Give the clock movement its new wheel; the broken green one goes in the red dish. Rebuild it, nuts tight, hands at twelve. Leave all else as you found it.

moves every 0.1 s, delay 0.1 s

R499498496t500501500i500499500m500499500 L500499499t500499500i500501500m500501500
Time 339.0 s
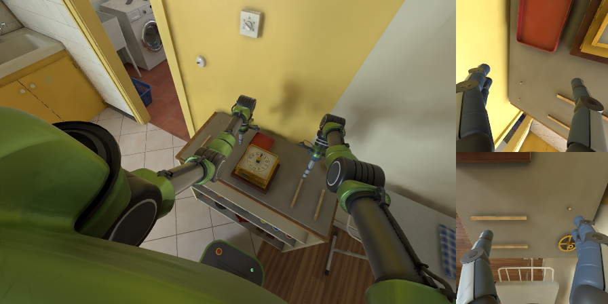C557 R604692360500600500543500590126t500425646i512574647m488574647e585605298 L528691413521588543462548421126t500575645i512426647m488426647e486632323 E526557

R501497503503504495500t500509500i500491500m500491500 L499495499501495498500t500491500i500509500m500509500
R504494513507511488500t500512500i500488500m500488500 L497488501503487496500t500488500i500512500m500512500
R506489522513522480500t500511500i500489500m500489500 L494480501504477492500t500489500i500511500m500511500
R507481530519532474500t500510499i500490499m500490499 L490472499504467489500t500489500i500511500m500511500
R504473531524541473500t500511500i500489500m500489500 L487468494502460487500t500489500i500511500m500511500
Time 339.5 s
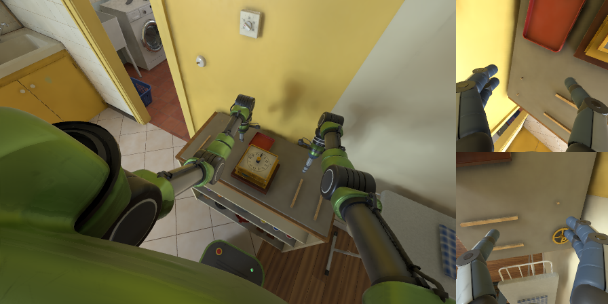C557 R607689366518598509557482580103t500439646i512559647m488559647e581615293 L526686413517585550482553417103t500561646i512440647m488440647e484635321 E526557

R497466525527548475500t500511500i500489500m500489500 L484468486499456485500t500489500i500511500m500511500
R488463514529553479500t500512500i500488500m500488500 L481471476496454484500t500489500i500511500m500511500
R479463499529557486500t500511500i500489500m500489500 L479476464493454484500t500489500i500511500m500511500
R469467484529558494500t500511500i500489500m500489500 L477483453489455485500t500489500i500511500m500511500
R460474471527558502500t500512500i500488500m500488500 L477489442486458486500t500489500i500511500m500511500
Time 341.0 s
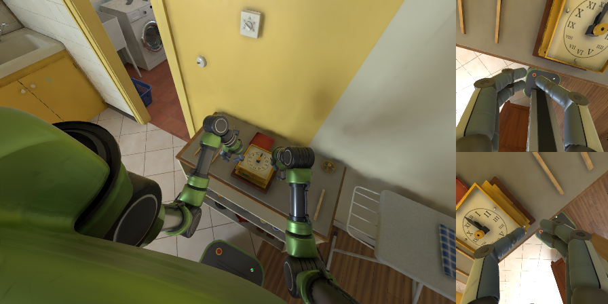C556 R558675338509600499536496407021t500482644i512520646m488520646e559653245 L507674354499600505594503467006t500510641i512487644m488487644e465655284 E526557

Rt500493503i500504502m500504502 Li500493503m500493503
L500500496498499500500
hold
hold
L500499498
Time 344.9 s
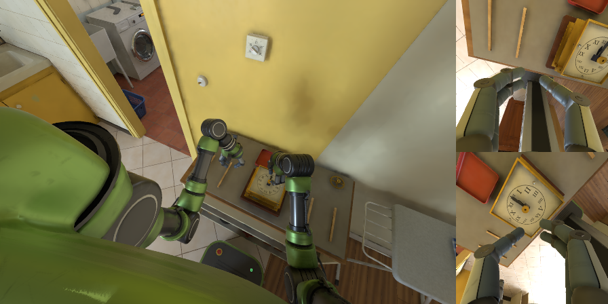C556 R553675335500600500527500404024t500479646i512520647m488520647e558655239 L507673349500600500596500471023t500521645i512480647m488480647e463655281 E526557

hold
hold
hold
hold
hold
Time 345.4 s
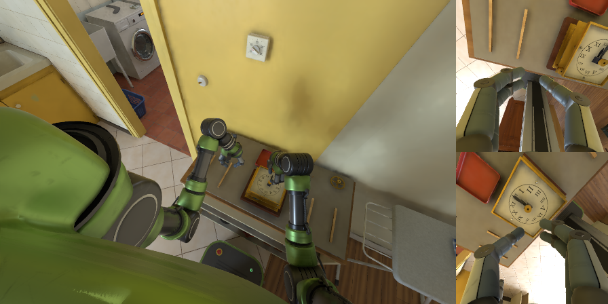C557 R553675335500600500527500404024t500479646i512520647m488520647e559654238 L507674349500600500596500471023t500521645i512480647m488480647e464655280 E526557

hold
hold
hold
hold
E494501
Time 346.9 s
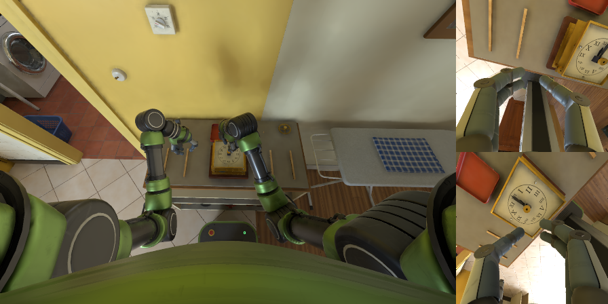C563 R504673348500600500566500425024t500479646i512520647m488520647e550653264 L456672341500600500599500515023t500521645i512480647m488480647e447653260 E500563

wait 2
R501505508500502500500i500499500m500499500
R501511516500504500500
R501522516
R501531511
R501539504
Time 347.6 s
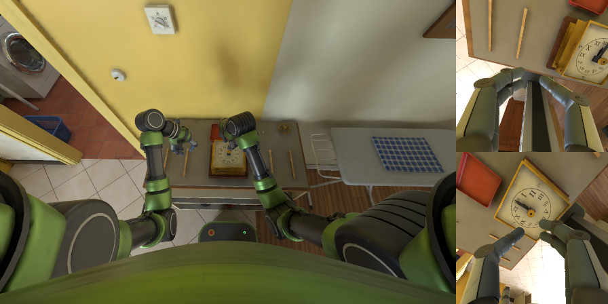C563 R504679352500600500564499423023t500479646i512519647m488519647e550652266 L456672341500600500599500515023t500521645i512480647m488480647e447653260 E500563

R501542500
R501538498
R501532498
R501526499
R500520499t500505500i500495500m500495500
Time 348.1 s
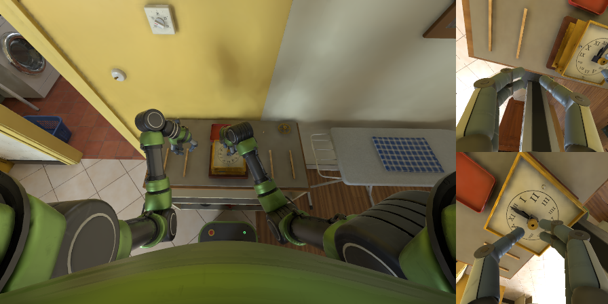C563 R504693353500600500564499423023t500479646i512519647m488519647e551653263 L456672341500600500599500515023t500521645i512480647m488480647e447653261 E500563

R500513500
R500506499t500506500i500495500m500495500
R500502499500498501500t500506500i500494500m500494500
R500500498500493501500t500502499i500498499m500498499
R501500498500474500500t500508496i500494497m500494497
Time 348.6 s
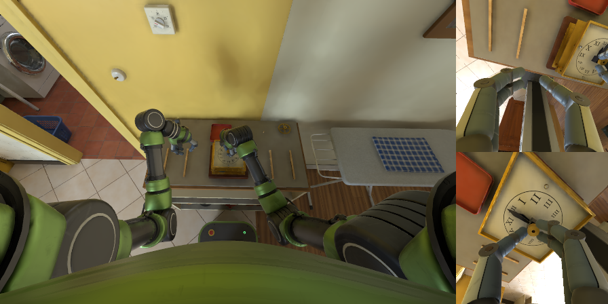C563 R504697353500600500565500424012t500485646i512514647m488514647e552653262 L456672341500600500599500515023t500521645i512480647m488480647e447653260 E500563

R500500498500454500500t500514493i500489495m500490495
R500499499500437500500t500517492i500488495m500490496
R500499498500429501500i500487496
R501498498500425501500i500487495
R501498499500425502500
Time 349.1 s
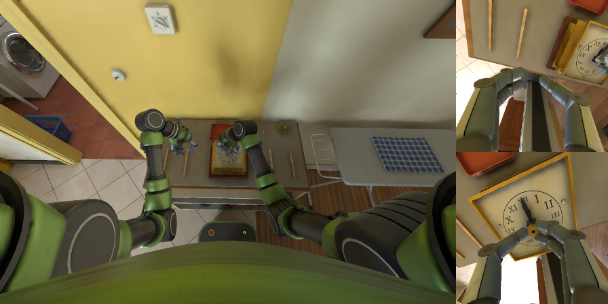C563 R504697352502600500600498491009t500486644i512514646m488511645e551651270 L456672341500600500599500515023t500521645i512480647m488480647e447653260 E500563

R501498499500430502500
R501498499499438502500
R500498499499456501500
hold
hold
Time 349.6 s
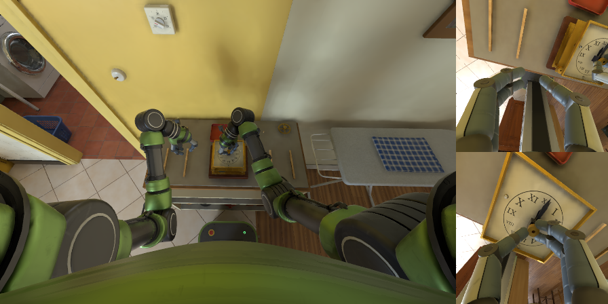C563 R504697352500600500579500562009t500486644i512513646m488511645e547647281 L456672341500600500599500515023t500521645i512480647m488480647e447653260 E500563

hold
hold
hold
R500499500500502500500t500511496i500490496m500494498
R500499500500507500500t500504499i500496499m500498499
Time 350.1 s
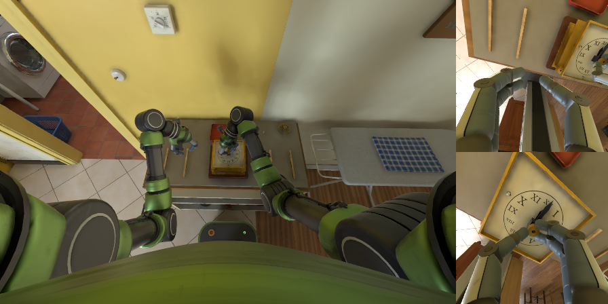C563 R504697352500600500577500564009t500486644i512513646m488511646e546647282 L456672341500600500599500515023t500521645i512480647m488480647e447653260 E500563

R500499500500526500500t500499500i500501500m500501500
R500499500500547500500t500498500i500502500m500502500
R500499500500563500500t500497500i500504500m500503500
R500499500501571500500t500497500i500504500
R500499499501573500500
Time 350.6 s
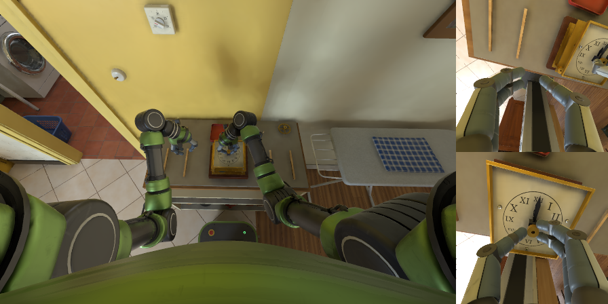C563 R504697352501600499600499509016t500483645i512517646m488515646e550650273 L456672341500600500599500515023t500521645i512480647m488480647e447653260 E500563

R500499499501573501500t500503501i500496501m500497501
R500499499501569501500
R500499500502561501500t500504500i500495500m500496500
R499499500502541501500t500502499i500499499m500499499
R500499500501517501500t500505497i500497498m500498498
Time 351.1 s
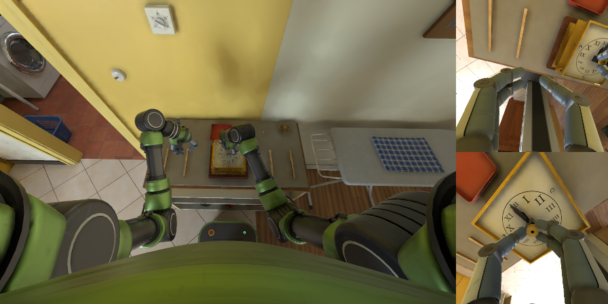C563 R504697353501600499574499433012t500484646i512514647m488513647e552653264 L456672341500600500599500515023t500521645i512480647m488480647e447653261 E500563

R500499499500484501500t500507497i500494498m500495498
R500499498500457500500t500507497i500493497m500494498
R500498498500438500500m500494498
R500498498500429501500t500507497i500495498
R500498498500426502500
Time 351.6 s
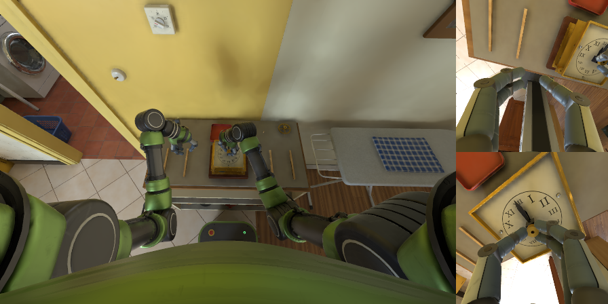C563 R504697352502600499596498471009t500485645i512512646m488511646e551652267 L456672341500600500599500515023t500521645i512480647m488480647e447653260 E500563

R500498498500426502500
R500498498500430502500
R500498498500438501500t500506498i500497499m500497499
R500498499499458501500t500502500i500499500m500499500
R500498499499482501500t500499500i500501500m500501500
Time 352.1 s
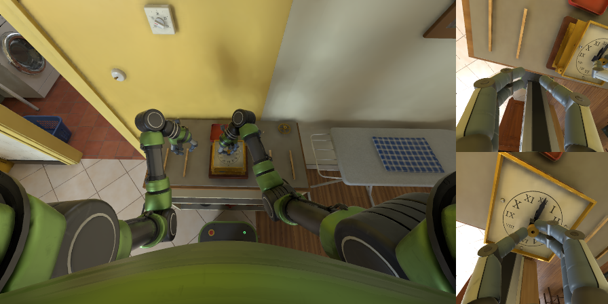C563 R504697352500600500582499557010t500485645i512513646m488512646e547647280 L456672340500600500599500515023t500521645i512480647m488480647e447653260 E500563

R500498499499516500500t500498500i500502500m500502500
R500499500500544500500t500496500i500503500m500503500
R500499500500563500500i500503500m500503500
R500499499500571500500
R500499499501574501500t500500499
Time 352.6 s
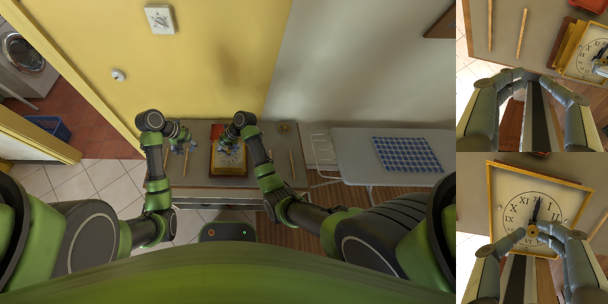C563 R504697352501600499598499519017t500481645i512516646m488515646e549649276 L456672340500600500599500515023t500521645i512480647m488480647e447653260 E500563

R500499499501573501500t500503500i500496500m500496500
R500499500501569501500
R499499500502561501500t500503501i500496500m500496500
R499499500502541501500t500499500i500500499m500500499
R499499499501517501500t500503499i500498499m500498499
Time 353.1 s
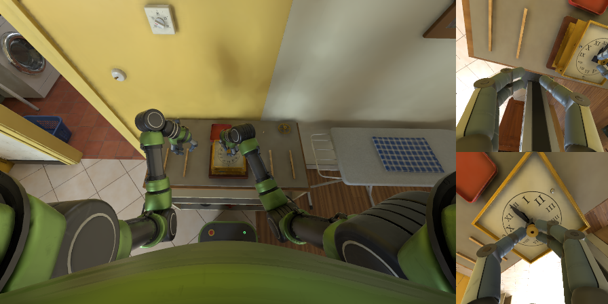C563 R504697353500600499570499429013t500483645i512513646m488513646e552653263 L456672341500600500599500515023t500521645i512480647m488480647e447653261 E500563

R500499499500484500500t500505497i500496498m500496498
R500499498500456500500t500506497i500495498m500495498
R500499498500438500500t500504499i500496499m500497499
R500499498500429501500t500504499
R500498499500426501500t500505498i500496499m500497499
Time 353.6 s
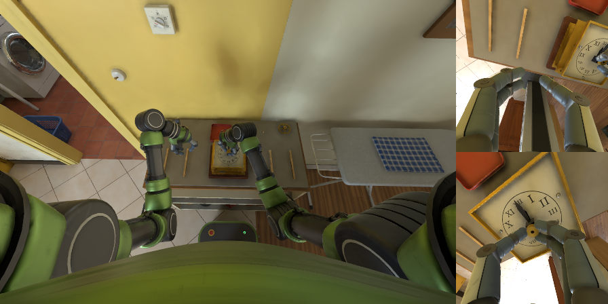C563 R504697352501600499596498471010t500484644i512512646m488511645e551652267 L456672341500600500599500515023t500521645i512480647m488480647e447653260 E500563

R499499498500426502500t500506498m500496499
R500498498500430502500
R500498498499438502500t500504499m500497500
R500498499499458501500t500501500i500499500m500499500
R499499499499483501500t500499500i500501500m500501500
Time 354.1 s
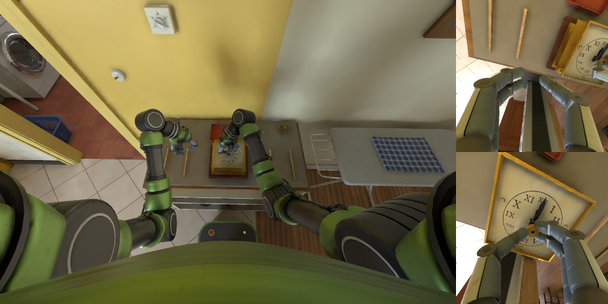C563 R504697352500600500585500553010t500485644i512513646m488511646e548648278 L456672341500600500599500515023t500521645i512480647m488480647e447653260 E500563

R499499499500516500500t500498500i500502500m500502499
R500499499500544500500t500497500i500503500m500503500
R500499500500562500500m500502500
R500499500500571500500t500499500
R500499500501574500500t500501500
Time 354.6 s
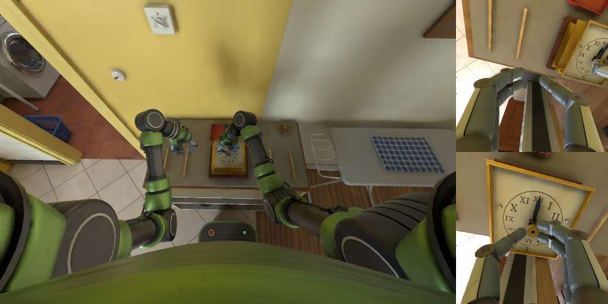C563 R504697352501600499600499510017t500482645i512516646m488515646e550650273 L456672341500600500599500515023t500521645i512480647m488480647e447653260 E500563

R500499499501574501500t500502501i500496500m500497501
R500499499501569501500t500503501
R500499500502561501500t500503500i500496500m500496500
R499499500502541501500t500501499i500500499m500499499
R499499500502517501500t500504498i500498499m500497498
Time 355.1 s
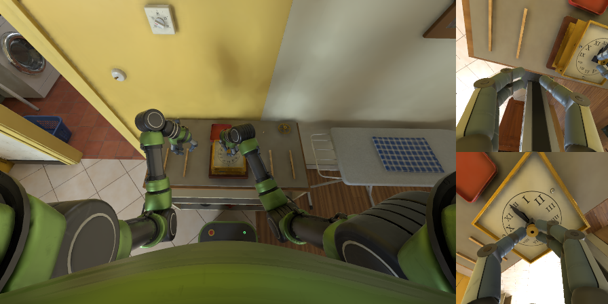C563 R504697353500600499570499429013t500483645i512514647m488513647e552653263 L456672341500600500599500515023t500521645i512480647m488480647e447653261 E500563

R500499499501484501500t500507497i500495497m500495497
R500499498500456500500i500494498m500494498
R500499498500438500500t500505498
R500498498500429501500t500503499i500497499m500498499
R500498499500426501500t500504498i500497499m500498499
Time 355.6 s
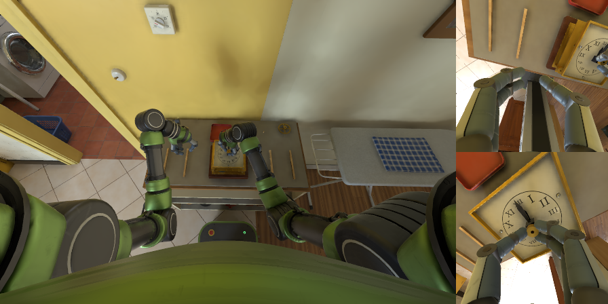C563 R504697352501600500592499462010t500485644i512512646m488511646e552652265 L456672341500600500599500515023t500521645i512480647m488480647e447653260 E500563

R499498499500426501500t500506498i500496499m500497499
R499498499500430501500
R499498499499438501500t500505499i500496499
R500498499499458501500t500501500i500499500m500499500
R500498499499483501500t500498500i500501500m500501500
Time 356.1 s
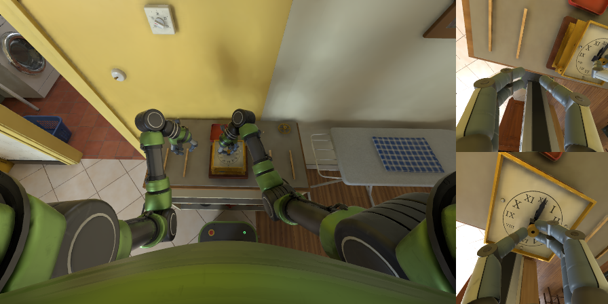C563 R504697352500600500582500557010t500485644i512513646m488512646e547647281 L456672341500600500599500515023t500521645i512480647m488480647e447653260 E500563

R500499499500516500500t500497500i500502500m500502500
R500499500500544500500t500496500i500503500m500502500
R500500500500562500500t500498500m500501499
R500499499500571500500t500500499m500501499
R500499499501574501500t500501500
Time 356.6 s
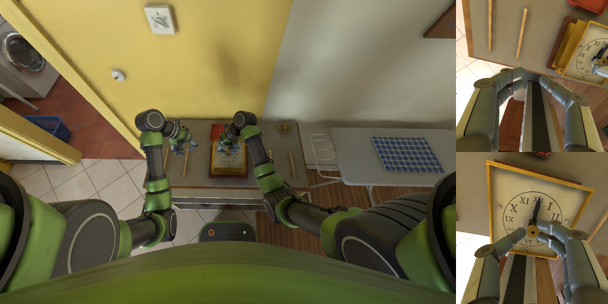C563 R504697352501600499600499510017t500482644i512516646m488515646e550650273 L456672340500600500599500515023t500521645i512480647m488480647e447653260 E500563

R500499499501574501500t500502501i500496500m500497501
R500499500501569501500m500498501
R500499500502561501500t500503501i500496500m500497501
R499499500502541501500t500501500i500500499m500500499
R499499500501517501500t500503498i500498499m500498499
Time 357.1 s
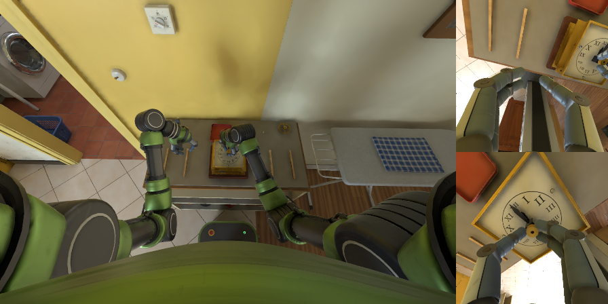C563 R504697353500600499570499429013t500484646i512513646m488513647e552653262 L456672341500600500599500515023t500521645i512480647m488480647e447653261 E500563

R500499499500484500500t500505497i500496498m500495498
R500499498500456500500t500502498i500498499m500498499
R500499498500437500500t500502499i500497499m500498499
R499499498500429501500t500503499
R499498499500426501500t500504499
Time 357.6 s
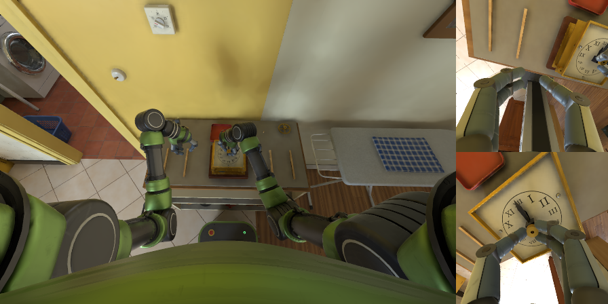C563 R504697352501600499596498472011t500484644i512513646m488512645e551652267 L456672341500600500599500515023t500521645i512480647m488480647e447653260 E500563

R499498498500426502500t500505498i500497499m500498499
R500498498500430502500t500505499i500496499m500497499
R500498498499438502500
R500498499499457501500t500504499
R500498499499476501500t500503499m500498499
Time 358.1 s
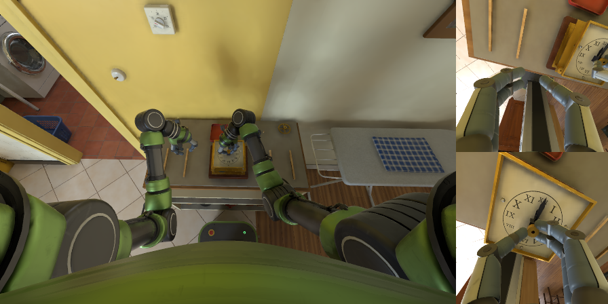C563 R504697352500600500582500557010t500485644i512513646m488512646e547647280 L456672341500600500599500515023t500521645i512480647m488480647e447653260 E500563

Ri500497499
hold
Rt500502499
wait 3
R500499499501502500500t500501500i500498500m500499500
R500499499501507500500t500501500i500500501m500500501
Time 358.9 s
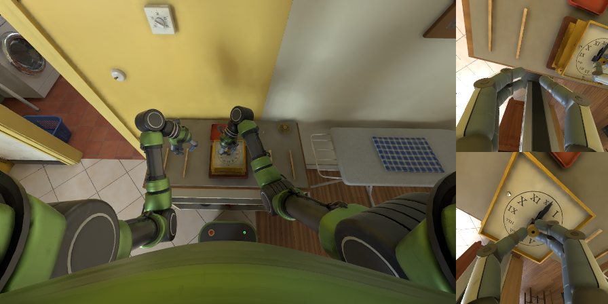C563 R504697352500600499577501564011t500485644i512513646m488512646e546647282 L456672340500600500599500515023t500521645i512480647m488480647e447653260 E500563

R500499499501526500500t500498500i500502500m500502500
R500499500500547499500t500497500i500503500m500503500
R500500500500563500500t500497500i500503499
R500500499500571500500
R500499499500573501500i500503500m500503500
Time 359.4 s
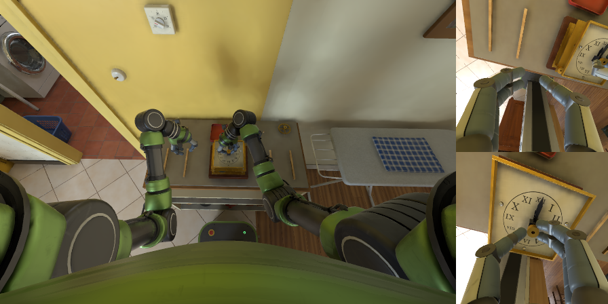C563 R504697352501600500598499519017t500482644i512516646m488516646e550650273 L456672341500600500599500515023t500521645i512480647m488480647e447653260 E500563

R500499499501573501500t500502501i500497501m500497500
R500499499501569501500m500496500
R500499500502561501500t500503501i500496500
R499498500502541501500t500500501m500499500
R499499500501517501500t500503499i500498499m500499500
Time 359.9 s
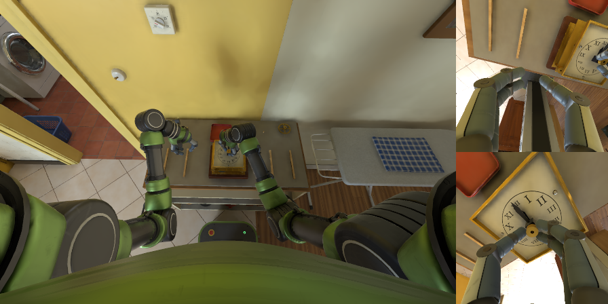C563 R504697353501600499574499432014t500483646i512514647m488513646e552653263 L456672341500600500599500515023t500521645i512480647m488480647e447653261 E500563

R500499499500484501500t500506497i500496498m500496498
R500499498500457500500t500508497i500494498m500495498
R500499498500438500500t500505497i500495498m500496498
R500499498500429501500t500506498i500495498
R500499498500425501500t500507497i500495498m500496499
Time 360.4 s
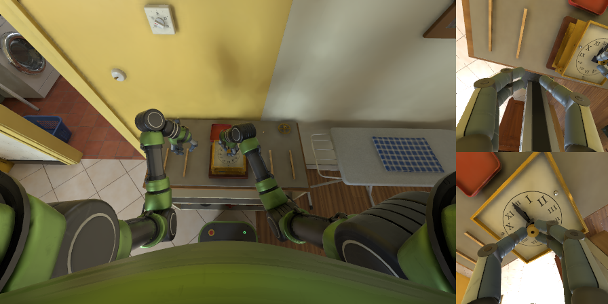C563 R504697352501600499592498462010t500485645i512512646m488512645e551652267 L456672341500600500599500515023t500521645i512480647m488480647e447653260 E500563

R500498498500425502500
R500498498500430502500
R500498498499438502500t500505498m500497499
R500498499499459501500t500502500i500498500m500499500
R500498499499483501500t500499500i500501500m500501500
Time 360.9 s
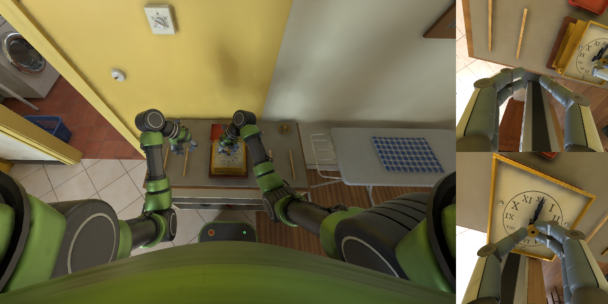C563 R504697352500600500585500553010t500485644i512512646m488511646e547647280 L456672341500600500599500515023t500521645i512480647m488480647e447653260 E500563

R500499499500516500500t500498500i500502500m500502500
R500499499500544500500t500496500i500503500m500503500
R500499500500562500500
R500499500500571500500t500499500i500502500m500502500
R500499500501574500500i500503500m500503500
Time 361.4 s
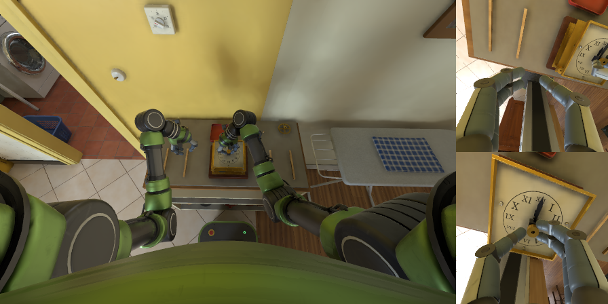C563 R504697352501600499598499519017t500481645i512516646m488515646e550650273 L456672340500600500599500515023t500521645i512480647m488480647e447653260 E500563

R500499499501574501500t500502501i500496501m500497501
R499499499501569501500t500503501i500496501
R499498500502561501500t500504500i500495500
R499498500502541501500t500501499i500498499m500499499
R499499500502517501500t500504498i500497498m500497498
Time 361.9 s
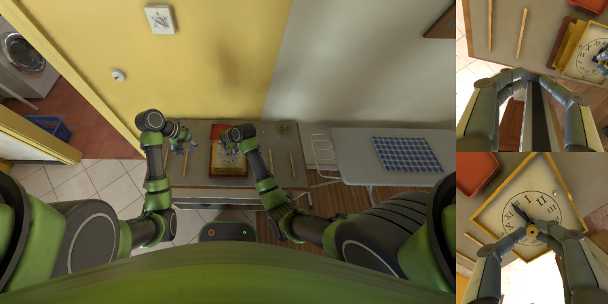C563 R504697353501600499574499432013t500483646i512513647m488513647e552653263 L456672341500600500599500515023t500521645i512480647m488480647e447653261 E500563

R500499499500484501500t500506497i500494497m500494497
R500499498500456500500t500507497i500493497m500493497
R500499498500437500500m500494498
R500499498500429501500m500496499
R499498498500426501500
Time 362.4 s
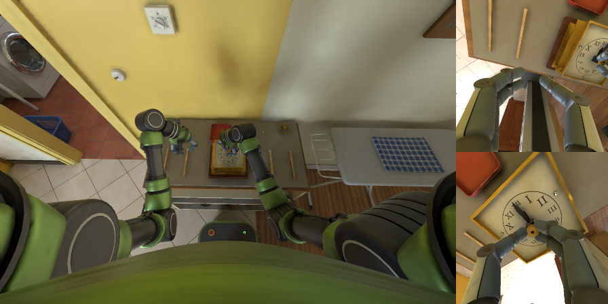C563 R504697352501600499593499462010t500485644i512512646m488511646e551652267 L456672341500600500599500515023t500521645i512480647m488480647e447653260 E500563

R500498498500426502500
R500498498500430502500
R500498498499438502500t500505499i500496499m500497499
R500498499499458501500t500502500i500499500m500499500
R499498499499483500500t500499500i500501500m500501500
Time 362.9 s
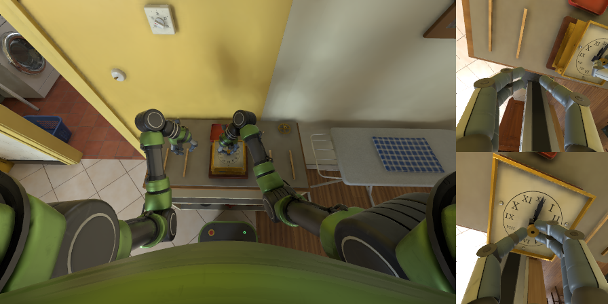C563 R504697352500600500585500553010t500485644i512513646m488511646e547647280 L456672340500600500599500515023t500521645i512480647m488480647e447653260 E500563

R500499499500516500500t500498500i500502500m500502500
R500499500500544500500t500496500i500503500m500503500
R500499500500562500500t500497500
R500499499500571500500t500500499
R500499499501574500500t500501500i500503500m500503500
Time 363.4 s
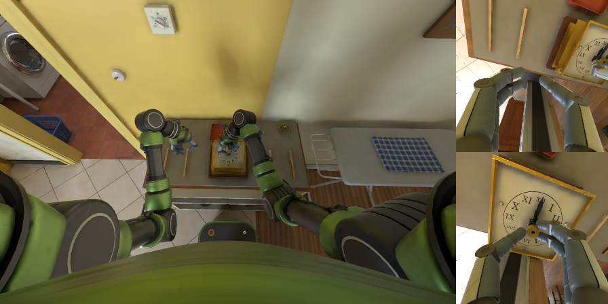C563 R504697352501600499598499520017t500481645i512516647m488515646e550650273 L456672340500600500599500515023t500521645i512480647m488480647e447653260 E500563

R500499499501574501500t500502501i500495500m500496500
R500499500502569501500t500502501
R500499500502561501500t500503501
R499499500502541501500t500500501i500499499m500500499
R499499500501517501500t500503499i500498499m500498499
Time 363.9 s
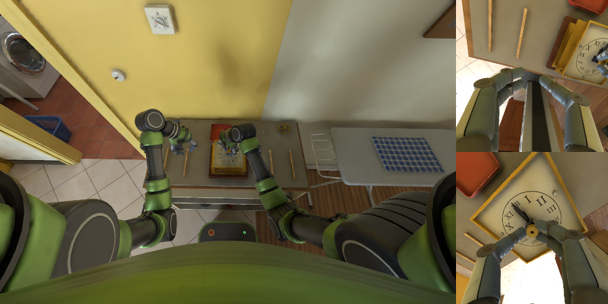C563 R504697353501600499578499438013t500483645i512513647m488513647e552653264 L456672341500600500599500515023t500521645i512480647m488480647e447653261 E500563

R499499499500484501500t500506497i500495498m500495498
R500499498500456500500t500505497i500495498m500495498
R500499498500438500500t500505498i500494498m500495499
R500499498500429501500
R499498499500426501500
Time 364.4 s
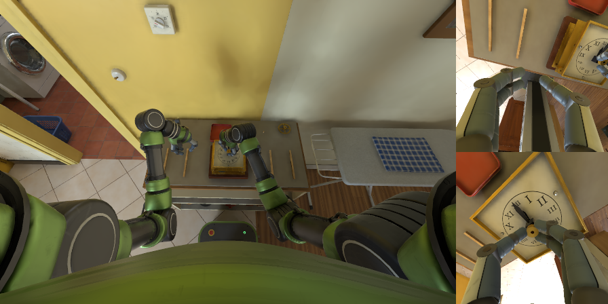C563 R504697352501600499592498462010t500484645i512512646m488511646e551652267 L456672341500600500599500515023t500521645i512480647m488480647e447653260 E500563

R499498498500426502500t500506498
R499498498500430502500t500507498i500494498m500496498
R499498498499438502500t500505498i500495498
R499498499499458501500t500501500i500498500m500499500
R500498499499483501500t500498500i500501500m500501500
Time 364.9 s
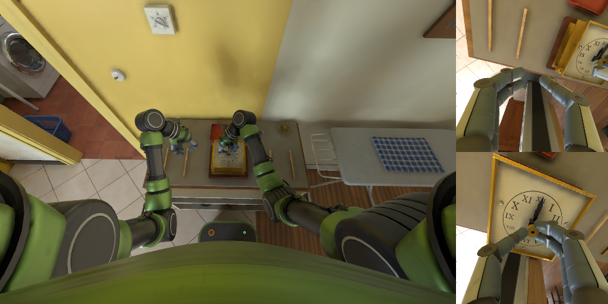C563 R504697352500600500585500553010t500485644i512512646m488511646e547647280 L456672341500600500599500515023t500521645i512480647m488480647e447653260 E500563

R500499499500516500500t500497500i500502500m500502500
R500499500500544500500t500496500i500503500m500503500
R500500500500563500500t500496500i500503500m500503500
R500499499500571500500t500499500
R500499499501574500500
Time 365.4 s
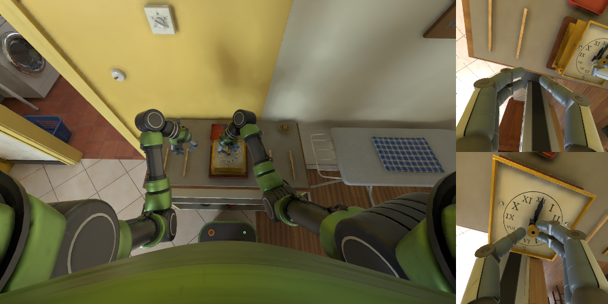C563 R504697352501600499596500529017t500481645i512515647m488515647e549649276 L456672340500600500599500515023t500521645i512480647m488480647e447653260 E500563

R500499499501573500500t500502501i500495500m500496500
R500499500502569501500t500503501m500495500
R500498500502561501500t500503501i500495500m500495500
R499498500502541501500i500499500
R499499500501517501500t500503499i500497499m500498499
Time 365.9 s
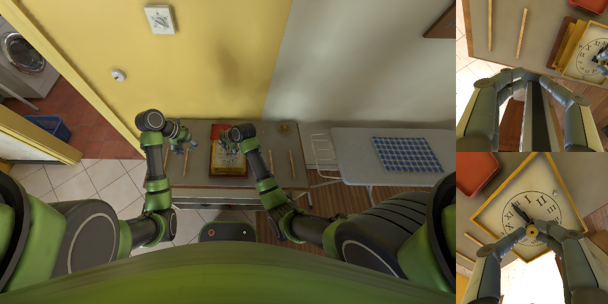C563 R504697353501600499574499432012t500483646i512512647m488512647e552653263 L456672341500600500599500515023t500521645i512480647m488480647e447653261 E500563

R499499499500484501500t500505498i500495498m500496498
R500500498500457500500t500507496i500493497m500494497
R500499498500438500500
R499499498500429501500t500508497i500492497m500494498
R499498498500426501500
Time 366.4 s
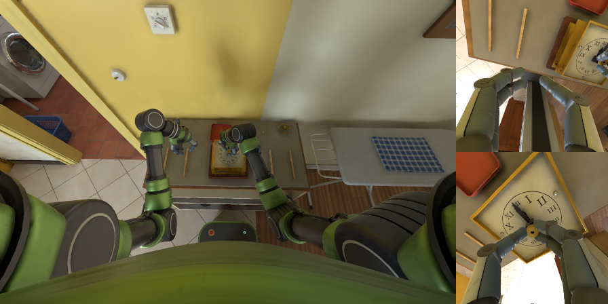C563 R504697352501600499588499453009t500484644i512511646m488511646e551652265 L456672341500600500599500515023t500521645i512480647m488480647e447653260 E500563

R499498498500425502500
R500498498500430502500t500507498
R500498498499438502500
R499498498499457501500
hold
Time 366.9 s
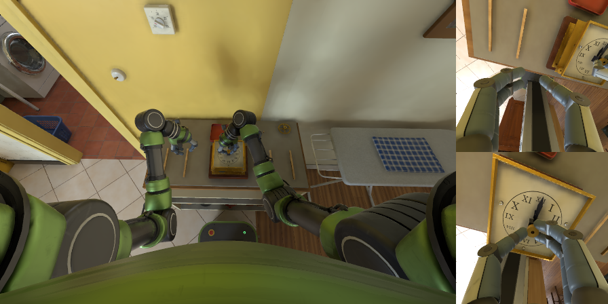C563 R504697352500600500585500553009t500485645i512511647m488511646e547647280 L456672340500600500599500515023t500521645i512480647m488480647e447653260 E500563

R499498499500490500500
hold
hold
hold
R500499499500502500500t500505498i500494497m500495498
